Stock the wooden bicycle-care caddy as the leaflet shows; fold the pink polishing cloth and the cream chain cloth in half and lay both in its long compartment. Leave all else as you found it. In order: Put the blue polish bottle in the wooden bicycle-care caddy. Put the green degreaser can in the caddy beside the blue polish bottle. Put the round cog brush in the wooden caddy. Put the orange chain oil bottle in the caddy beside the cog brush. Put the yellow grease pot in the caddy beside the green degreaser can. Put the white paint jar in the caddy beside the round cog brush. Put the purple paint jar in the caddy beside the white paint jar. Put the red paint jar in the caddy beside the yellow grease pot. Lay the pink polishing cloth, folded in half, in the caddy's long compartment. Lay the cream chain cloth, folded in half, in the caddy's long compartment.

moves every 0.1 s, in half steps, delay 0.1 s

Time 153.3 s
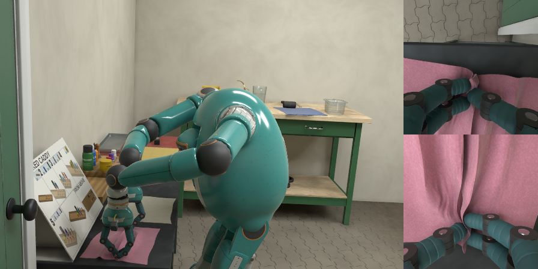C513 R446668605500600499400500503000t500487642i512501644m488501644e452602679 L446668555501600500400501503000t500505642i512492644m488492644e510585530

Ri500498500 Li500501500
hold
Rt500503500
hold
R500502500 L501502498
R500488500503502499500 L501486498
R500474500t500504499i500497499 L500470500i500502500m500503499
R501462498m500495498 L499458502t500497499m500504499
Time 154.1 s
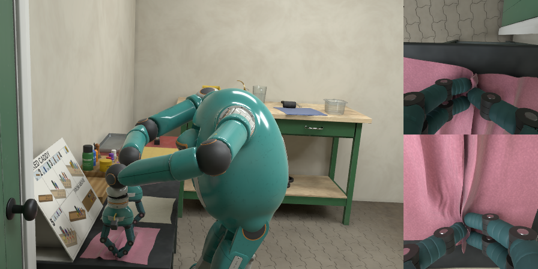C513 R446667605500600500400500504000t500487643i512501644m488501645e451601678 L446666555501600500400501503000t500505642i512492644m488492645e511584530

R500462500 L501462503
R500468500i500496499 L502468501
R500480500 L502480501t500496499i500503499
R500492500501500498500 L500492500m500504498
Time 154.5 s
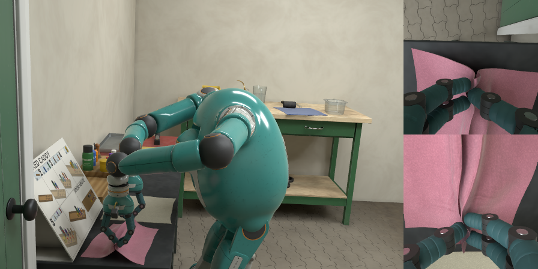C513 R446659604500600500400500504000t500487643i512501644m488501645e450597678 L446658556501600500400501503000t500506643i512492645m488493645e512580529

Rt500505499m500495498 Lm500505498
hold
Rt500505498 Lt500496498
Rt500506498i500496499m500494498
hold
Ri500495498 L500504500
R500504500m500493497
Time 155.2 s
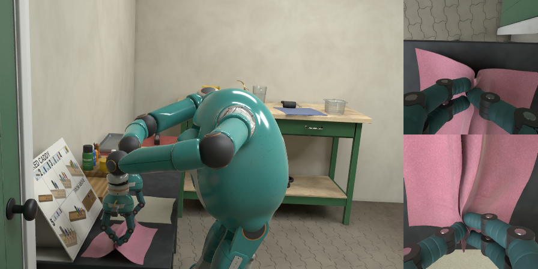C513 R446658605500600501400500504000t500487644i512501645m488501646e450597678 L446658556501600500400501503000t500505643i512492645m488492646e512579529

Ri500495498
hold
hold
R503474499500498500500t500507497 L500476500
R502448501 L501448503502500501500
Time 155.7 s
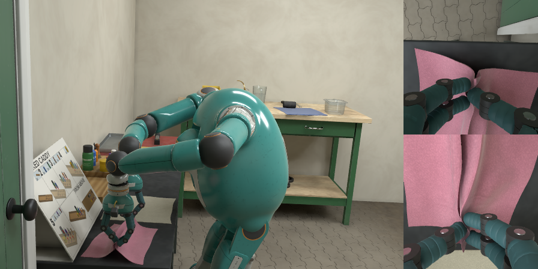C513 R446659604500600501400500504000t500487644i512500645m488500646e450597678 L446658556501600500400501503000t500505643i512492645m488492646e512579529

R498428503499498502500 L500426504
R496422509499498502500 L497422512501498503500
R486428534500498504500e468462532 L487430535500498504500
R475444560500498507500 L479446562498498506500
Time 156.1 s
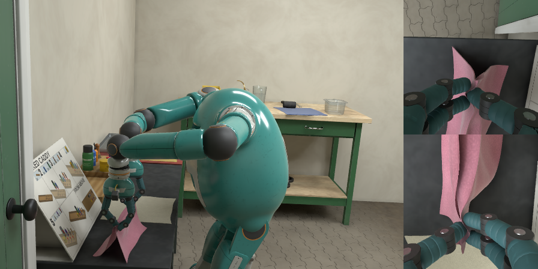C513 R445642606499600500400499502000t500487644i512500645m488500646e445588682 L445642558498600500400498502000t500505643i512492645m488492645e513572529

R466462583501500510500 L469462585499498509500
R462472592500500512500 L464472593497500512500
R462480597501500513500e459470593 L463478595497500512500
R462480597501500513500e465460594 L463480598500500512500
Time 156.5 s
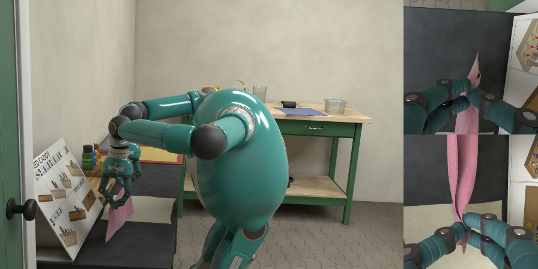C513 R438634624491600499400491501000t500487644i512500645m488500646e436585700 L438634576491600498400491502000t500505643i512492645m488492645e501577533

R462478597501500513500 L463480598500500512500
R462480597501500510500 L463480598499500513500
R460480595501500510500 L462478597499498513500e421510549
R462480597502500511500 L463480595499498513500e421504556
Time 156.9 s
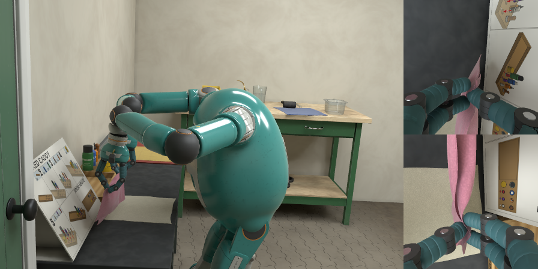C513 R430630643482598500402482501000t500487644i512500645m488500646e432581716 L430630595483598498402483501000t500505643i512492645m488492645e488580539

R462480597501500513500 L463480598499500513500
R463480595501500513500 L464480596500500512500
R462478597501500513500 L464478596500500512500
R462480597501500513500 L463480595499500513500
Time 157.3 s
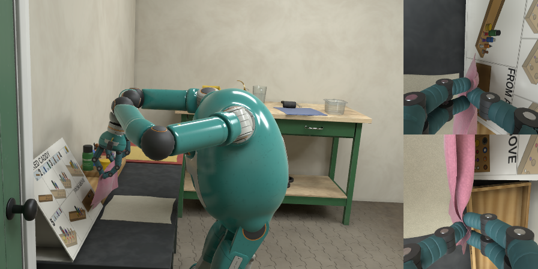C513 R422626664473596500404473501000t500487644i512500645m488500646e432578737 L422625616474596497404474501000t500505643i512492645m488492645e471581552

R461480594500500512500e528478597 L462480597499498513500
R461480594501500510500 L463480598499498513500
R462480597502500511500 L464480596499500513500
R462480597501500513500 L463480595499500513500
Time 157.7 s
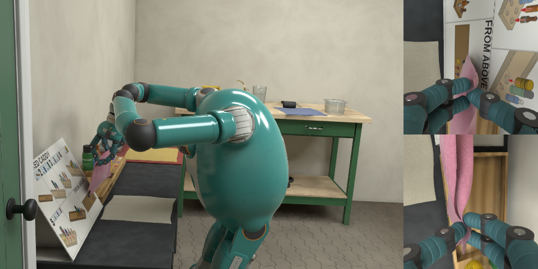C513 R413621685465594500406465501000t500487644i512500645m488500646e438574758 L413621637465593495406465500000t500505643i512492645m488492645e458580570

R456484593500500514500 L458484594499500513500
R451494590501500513500 L453492591499500513500
R446506572500500512500 L448506573499500513500
R443518556500500512500 L444518557499500513500
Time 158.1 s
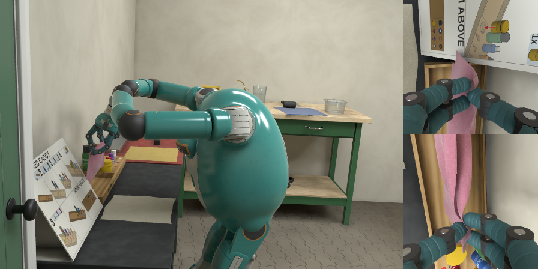C513 R402618707455589501411455500000t500487644i512500645m488500646e451572779 L402618659455589493411455501000t500505643i512492645m488492645e449577594

R441528540500500512500 L441530540500498512500
R438536529501500510500 L438536529501498510500
R438542522501500510500 L438540522501500510500
R440542519501500510500 L442542520499500509500
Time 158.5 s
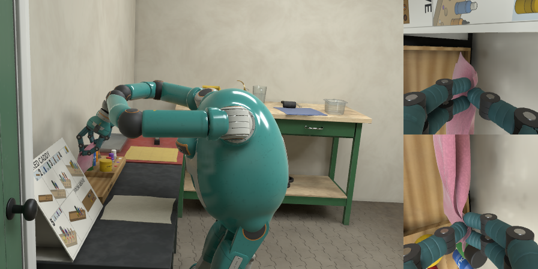C513 R391623715449586500414449500000t500487644i512500645m488500646e453575781 L391623667449586492414449500000t500505643i512492645m488492645e448580603

R450534515499500509500 L451536516499500509500
R463524509498500506500 L464526512500500507500
R482514505 L480514506
R494506501
